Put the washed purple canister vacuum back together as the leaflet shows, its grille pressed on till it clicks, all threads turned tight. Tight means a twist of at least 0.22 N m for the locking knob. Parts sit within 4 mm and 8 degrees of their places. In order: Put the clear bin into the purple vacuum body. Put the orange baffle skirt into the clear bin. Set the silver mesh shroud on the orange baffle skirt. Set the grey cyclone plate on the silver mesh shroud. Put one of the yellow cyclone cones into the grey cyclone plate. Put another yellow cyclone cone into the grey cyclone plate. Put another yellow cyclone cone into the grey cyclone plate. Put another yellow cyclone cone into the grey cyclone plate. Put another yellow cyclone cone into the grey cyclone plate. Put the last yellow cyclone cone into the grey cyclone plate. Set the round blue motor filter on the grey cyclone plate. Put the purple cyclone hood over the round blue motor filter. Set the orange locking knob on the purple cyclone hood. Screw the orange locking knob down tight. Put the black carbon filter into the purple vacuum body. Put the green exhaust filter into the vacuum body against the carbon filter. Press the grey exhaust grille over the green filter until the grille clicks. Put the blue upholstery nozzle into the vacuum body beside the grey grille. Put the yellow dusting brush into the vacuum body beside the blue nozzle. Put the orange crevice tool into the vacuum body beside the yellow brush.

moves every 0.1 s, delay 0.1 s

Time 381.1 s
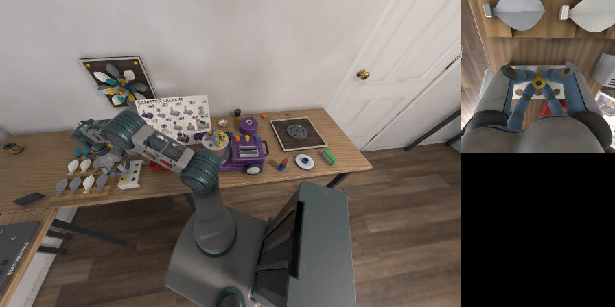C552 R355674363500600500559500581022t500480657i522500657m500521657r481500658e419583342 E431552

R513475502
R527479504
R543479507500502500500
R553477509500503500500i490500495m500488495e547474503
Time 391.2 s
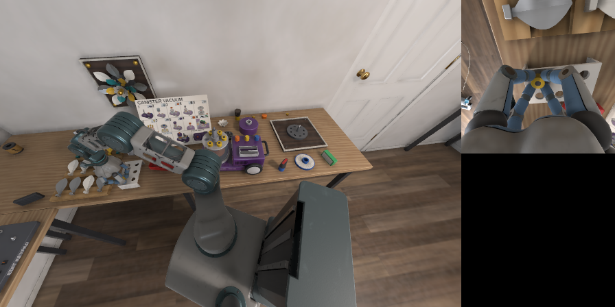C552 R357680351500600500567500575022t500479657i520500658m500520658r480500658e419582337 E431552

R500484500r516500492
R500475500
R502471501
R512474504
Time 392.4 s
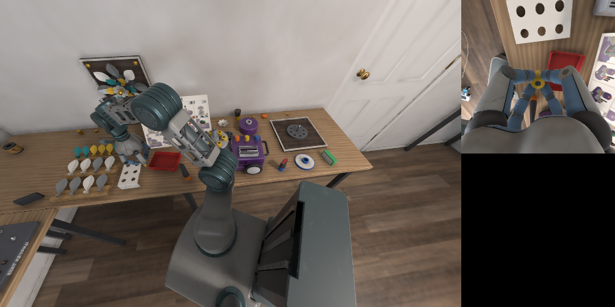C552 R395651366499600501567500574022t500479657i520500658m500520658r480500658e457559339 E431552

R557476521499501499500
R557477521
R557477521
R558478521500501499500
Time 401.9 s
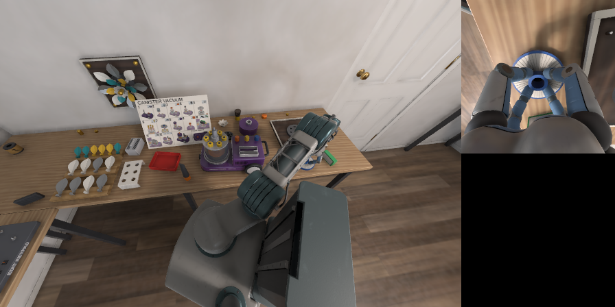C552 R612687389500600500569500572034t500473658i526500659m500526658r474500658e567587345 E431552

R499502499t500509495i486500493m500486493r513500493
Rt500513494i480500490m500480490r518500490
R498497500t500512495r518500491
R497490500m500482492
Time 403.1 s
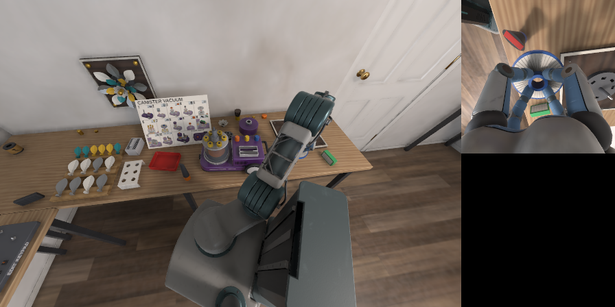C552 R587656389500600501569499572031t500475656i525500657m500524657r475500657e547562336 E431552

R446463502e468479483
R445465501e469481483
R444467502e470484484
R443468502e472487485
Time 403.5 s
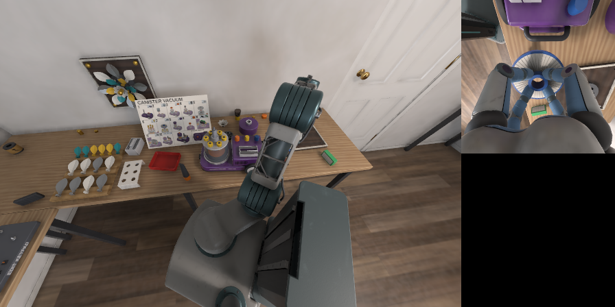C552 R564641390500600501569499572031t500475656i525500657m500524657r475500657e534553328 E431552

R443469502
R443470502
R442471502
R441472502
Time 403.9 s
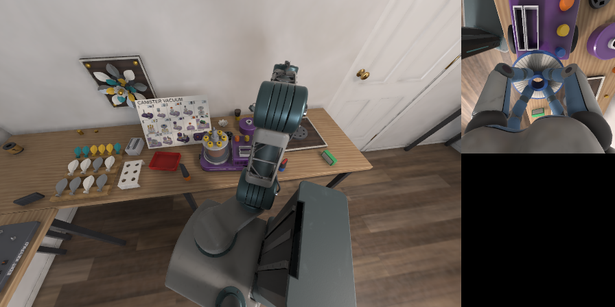C552 R540628390500600501569499572031t500475656i525500657m500524657r475500657e522549321 E431552

R440474502
R440476503e484498497
R439478503e486499500
R438481502e485499503
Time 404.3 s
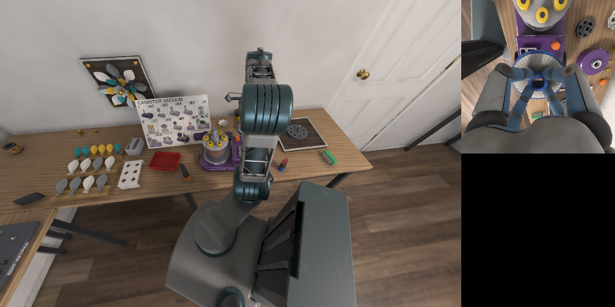C552 R515618391500600500569500572031t500475656i525500657m500524657r475500657e515548319 E431552

R437487502e483500507
R437493503e483500510
R443498502
R451501501
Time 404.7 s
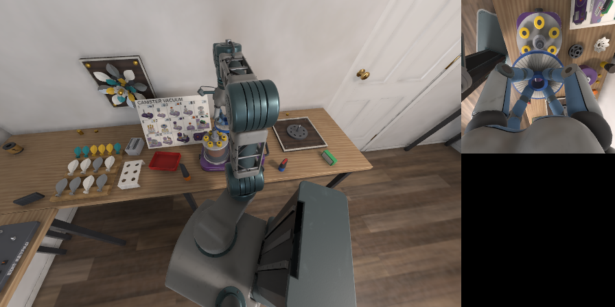C552 R489614392500600500569500572031t500475656i525500657m500524657r475500657e508548322 E431552

R465504501
R481508501
R493509500
R498506500
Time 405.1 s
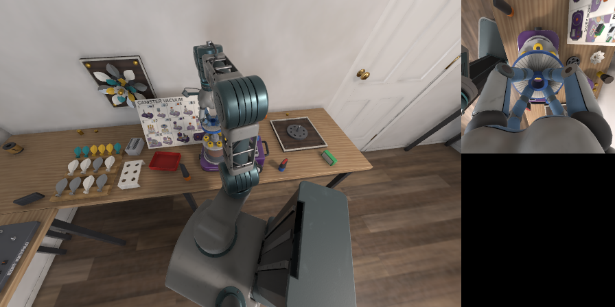C552 R479617392500600500569500572031t500475656i525500657m500524657r475500657e504548325 E431552

R500502500500500500500
hold
hold
hold
R500503501
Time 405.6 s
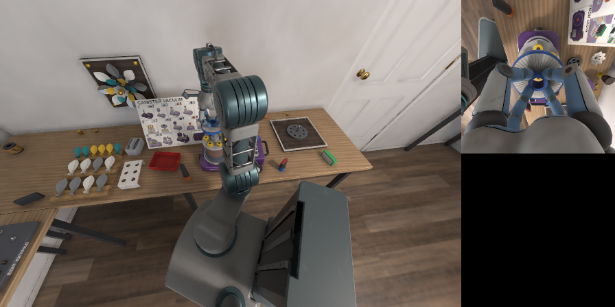C552 R479618392500600500569500572031t500475656i525500657m500524657r475500657e504548325 E431552

R501507501
R501511500
R500514500
R500516500
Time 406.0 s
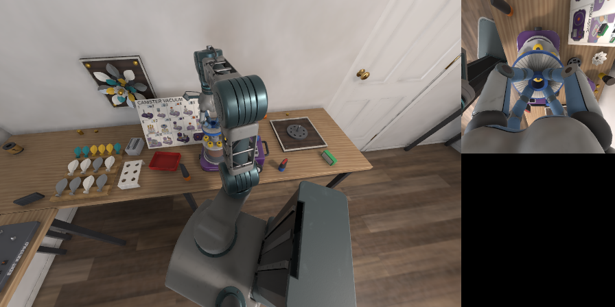C552 R479621392500600500569500572031t500475656i525500657m500524657r475500657e504548325 E431552

R500518500
R500521500
R500522500
R500519500
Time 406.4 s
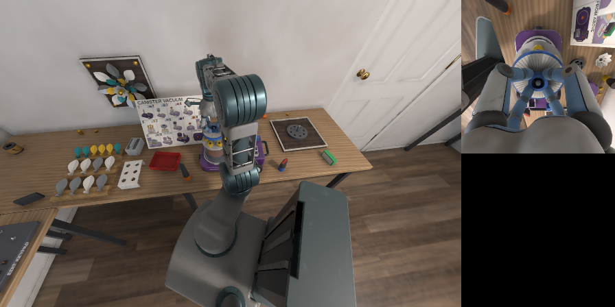C552 R479630393500600500569500572031t500475656i525500657m500524657r475500657e504548327 E431552

R500513499
R500506499
R500502500
R500500500
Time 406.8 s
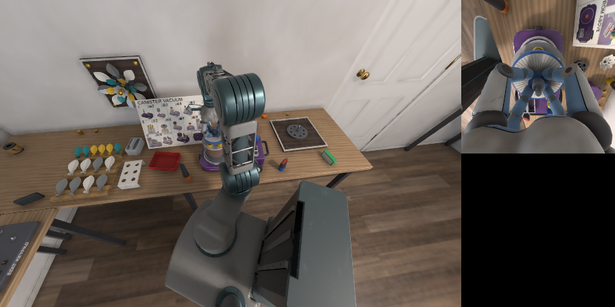C552 R479635392500600500569500572031t500475656i525500657m500524657r475500657e503548328 E431552

hold
Rt500508498i486499494m500486494r513499495
R500500500t500503499i495500498m500495498r504500498
R500501500t500499500i501500500m500501500r499500500
R500500500t500497500i503500500m500503500r497500500
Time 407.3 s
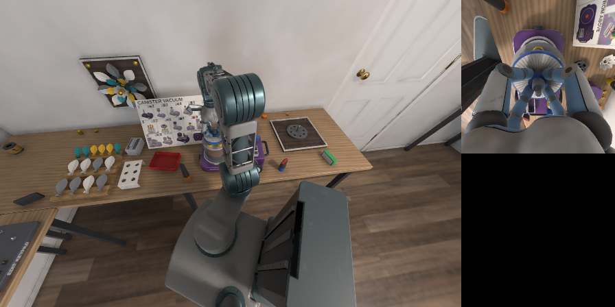C552 R479635392500600500569500572032t500474657i525500657m500525657r474500657e503548328 E431552

R500498500t500495500i505500500m500505500r495500500
R500491500t500490500i511500500m500511500r490500500
R500483500t500493500i508500500m500509500r492500500
R500472500m500506500r495500500
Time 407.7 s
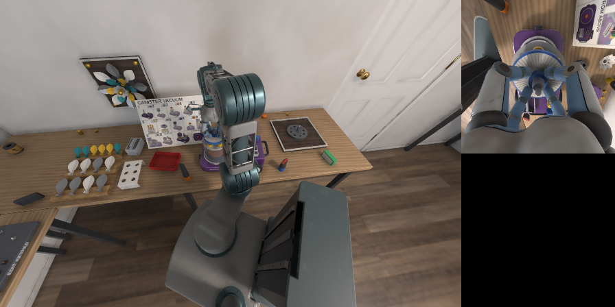C552 R479632392500600500569500572047t500466657i533500658m500533658r467500657e504548327 E431552

R500465500e504500495
R500469500
R500479499
R499490500
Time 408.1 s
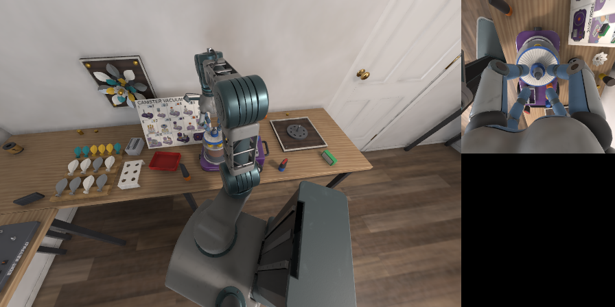C552 R479620392500600500569500572053t500464657i536500658m500536658r464500657e504548325 E431552

hold
hold
R500500500
hold
B500500505
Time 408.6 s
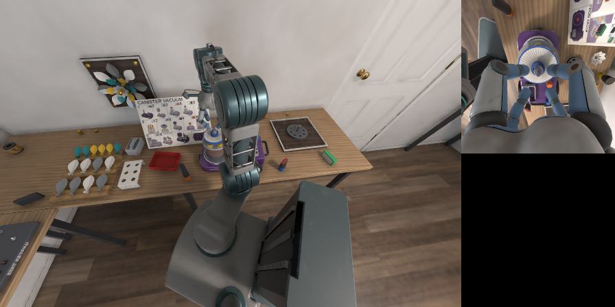C552 R479618392500600500569500572053t500464657i536500658m500536658r464500657e504548325 E431552

B500500514
R500500500 B500500526
B500500536
R499500500 B500500544
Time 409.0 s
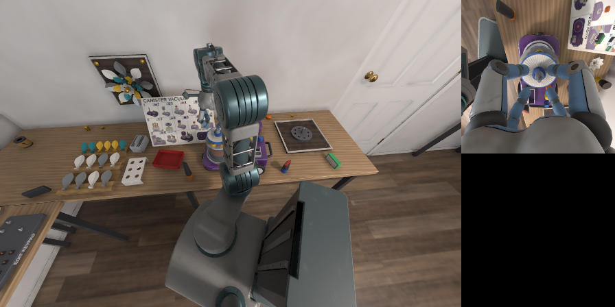C552 R479618392500600500569500572053t500464657i536500658m500536658r464500657e504548325 E431552

B500500552
B500500560
B500500566
B500500571
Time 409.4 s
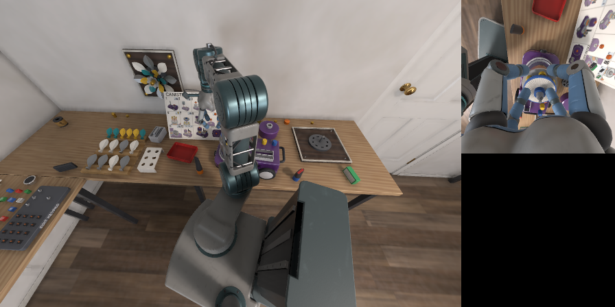C552 R479618392500600500569500572053t500464657i536500658m500536658r464500657e504548325 E431552

B500500575
R499500499 B500500578
B500500580
B500500581
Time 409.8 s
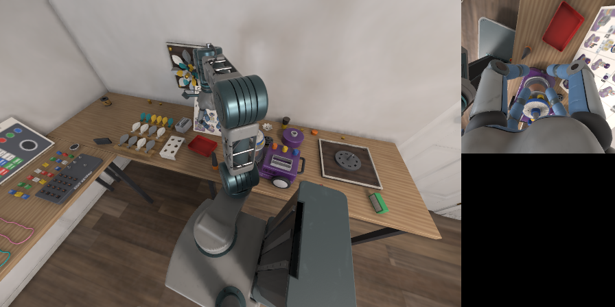C552 R479618392500600500569500572053t500464657i536500658m500536658r464500657e504548325 E431552

B500500580
B500500577
B500500573
B500500568
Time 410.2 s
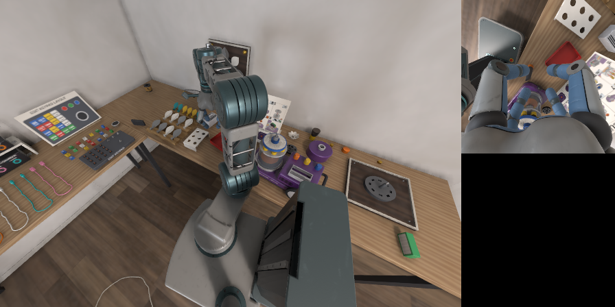C552 R479618392500600500569500572053t500464657i536500658m500536658r464500657e504548325 E431552

B500500562
B500500554
B500500546
R501500500 B500500537
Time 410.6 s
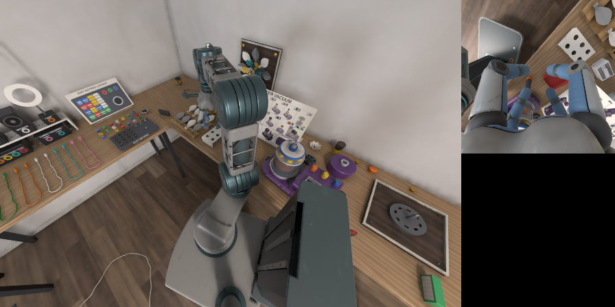C552 R479618392500600500569500572053t500464657i536500658m500536658r464500657e504548325 E431552

B500500528
B500500518
R501499501 B500500508
B496500500
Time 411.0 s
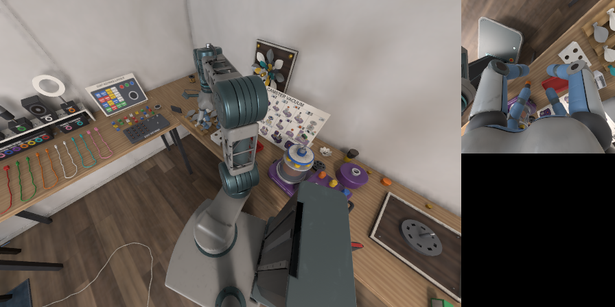C552 R479618392500600500569500572053t500464657i536500658m500536658r464500657e504548325 E431552

R501500500 B489500495
B479500490
B470500485
B461501481
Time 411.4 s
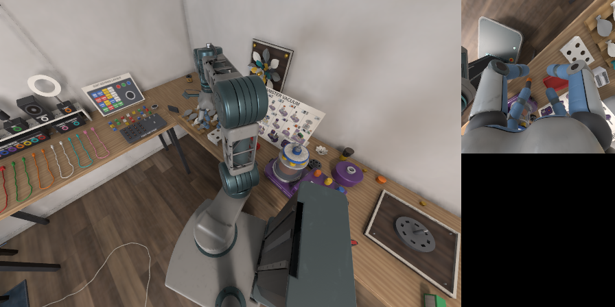C552 R479618392500600500569500572053t500464657i536500658m500536658r464500657e505548325 E431552

B453501478
B447501476
B441501475
B437502472
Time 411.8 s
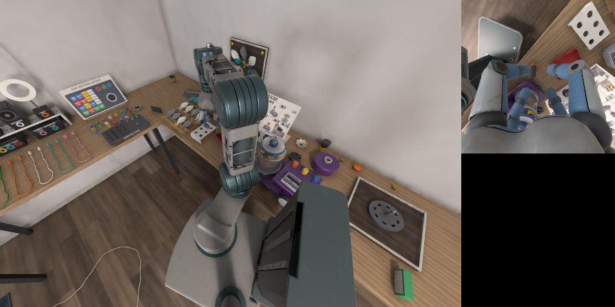C552 R479618392500600500569500572053t500464657i536500658m500536658r464500657e505548325 E431552

B434502470
R501500500 B432502470
B431502471
B432502471
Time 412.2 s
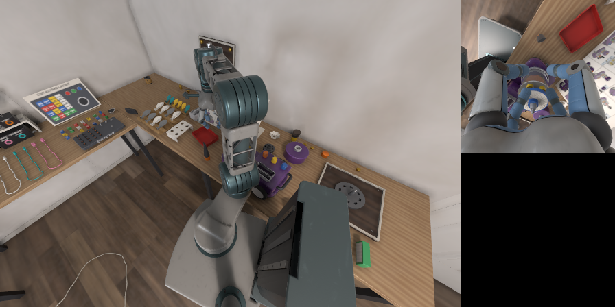C552 R479618392500600500569500572053t500464657i536500658m500536658r464500657e504548325 E431552

B435502472
B439502474
B444501476
B449501479
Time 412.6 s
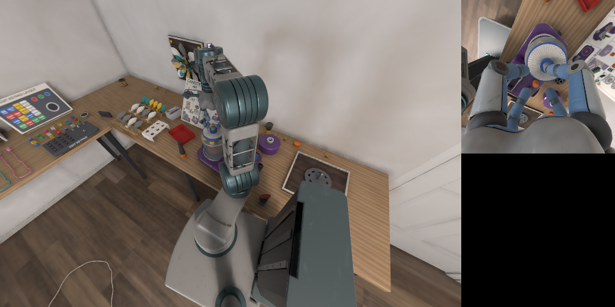C552 R479618392500600500569500572053t500464657i536500658m500536658r464500657e504548325 E431552

B456501481
B465501484
R498500500 B474501489
B483500493
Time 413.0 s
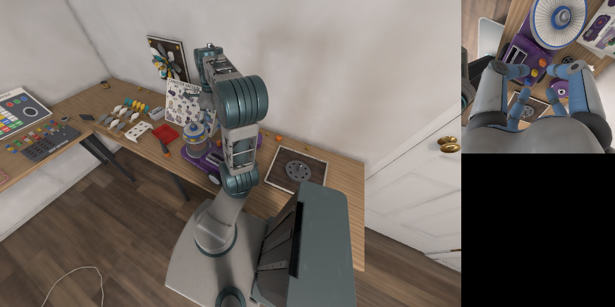C552 R479618392500600500569500572053t500464657i536500658m500536658r464500657e504548325 E431552

B492500497
B498500494
B500500483
B501500468
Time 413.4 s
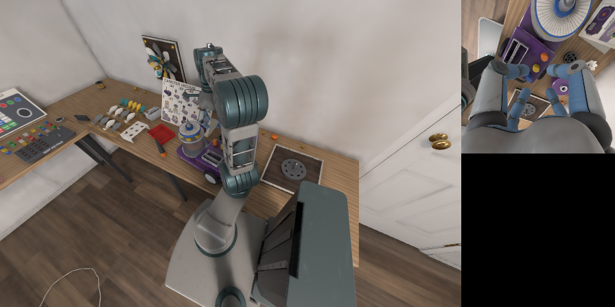C552 R479618392500600500569500572053t500464657i536500658m500536658r464500657e505548325 E431552

B500500455
R501500500 B500500445
B500500437
B500500431
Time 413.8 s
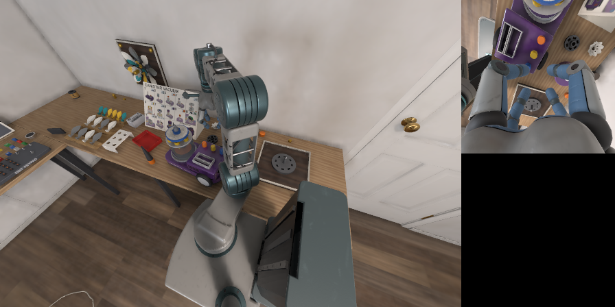C552 R479618392500600500569500572053t500464657i536500658m500536658r464500657e504548325 E431552

B500500427
B500500425
B500500425
B500500429
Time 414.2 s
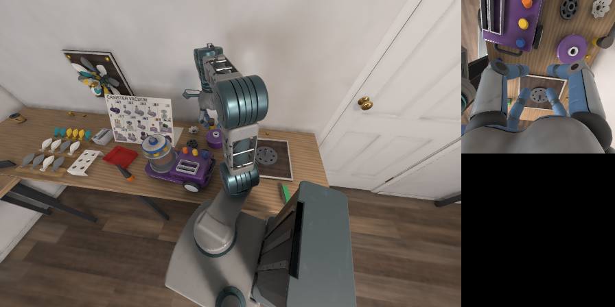C552 R480618392500600500569500572053t500464657i536500658m500536658r464500657e504548325 E431552

B500500435
B500500444
B500500455
B500501467
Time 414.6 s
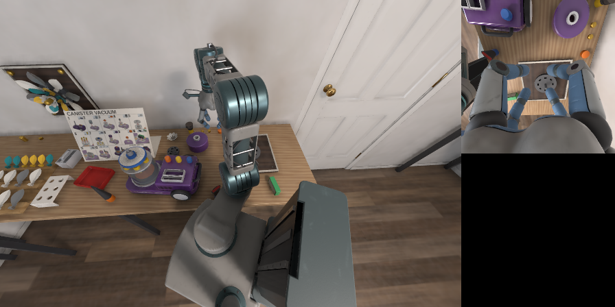C552 R480618392500600500569500572053t500464657i536500658m500536658r464500657e504548325 E431552

B500501480
R499500500 B500501492
R498500500
hold
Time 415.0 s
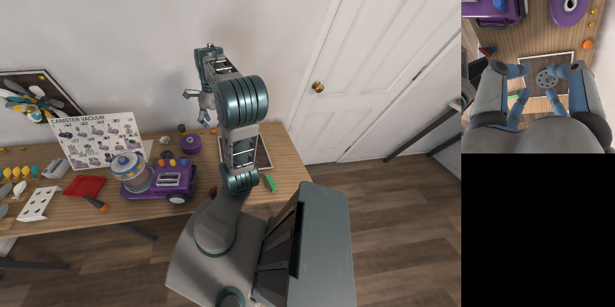C552 R479618392500600500569500572053t500464657i536500658m500536658r464500657e504548325 E431552

hold
hold
R494503504 B500500500
R486507509
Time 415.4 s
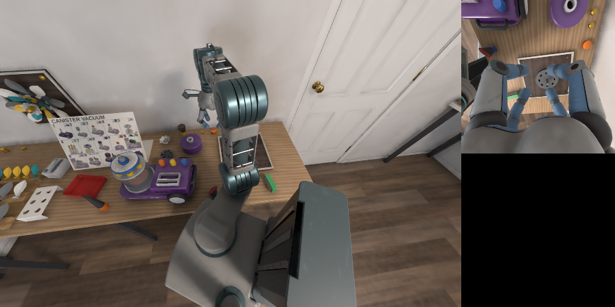C552 R478618393500600500569500572053t500464657i536500658m500536658r464500657e504548326 E431552

R475515516
R466523522
R458531527
R453535529
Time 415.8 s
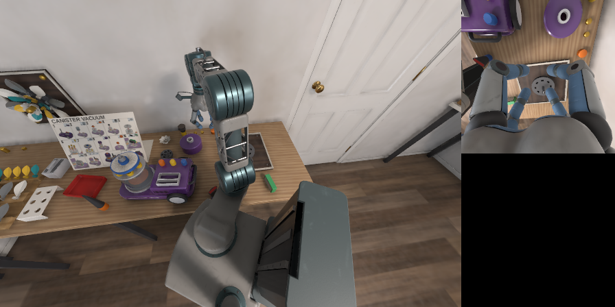C552 R465627402500600499569500572053t500464657i536500658m500536658r464500657e494550337 E431552

R452537530
R453538529
R456541528
R460544526e468525534
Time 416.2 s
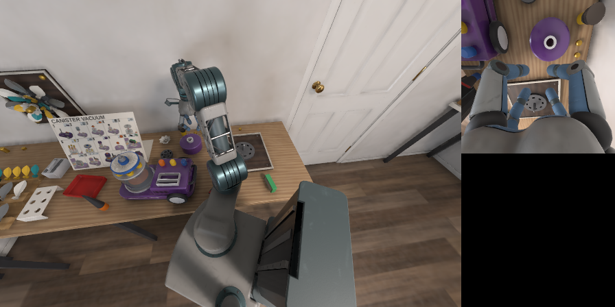C552 R445644414500600499569500572053t500464657i536500658m500536658r464500657e478557354 E431552

R469544520e475525528
R479541514
R488532508
R495523503
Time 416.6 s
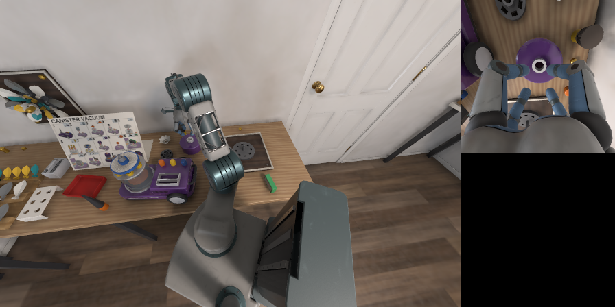C552 R435661420501600499569500572053t500464657i536500658m500536658r464500657e469566364 E431552

R500512501
hold
R500500500
hold
R500500500
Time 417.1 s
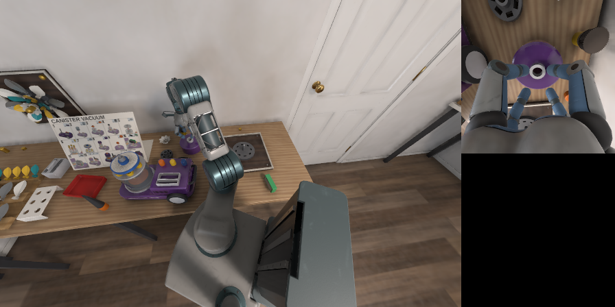C552 R435664420500600500569500572053t500464657i536500658m500536658r464500657e469567365 E431552

hold
R500501500
R500507500
R500514499
R500522499
R500526498
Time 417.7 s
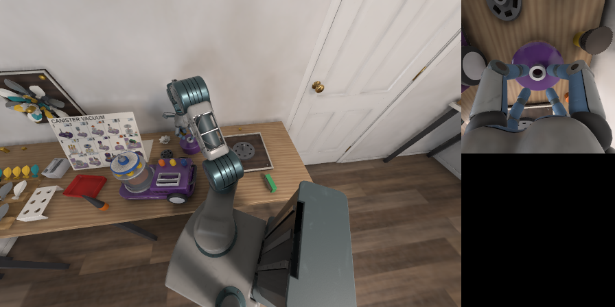C552 R435668420500600500569500572053t500464657i536500658m500536658r464500657e468569366 E431552

R500522499
R500515500
R500507500
hold
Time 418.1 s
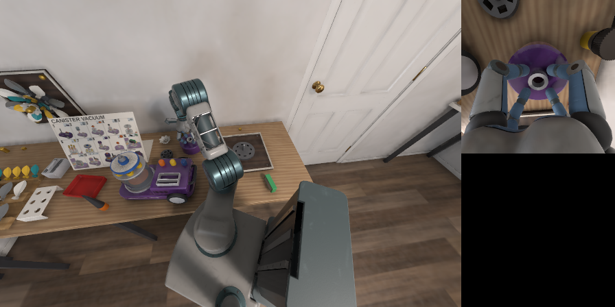C552 R435676420500600500569500572053t500464657i536500657m500536657r464500657e466572368 E431552

hold
Rt500504500i495500500m500495500r505500500
hold
Rt500504500i495500500m500495500
Rt500504500i495500500m500495500r505500500
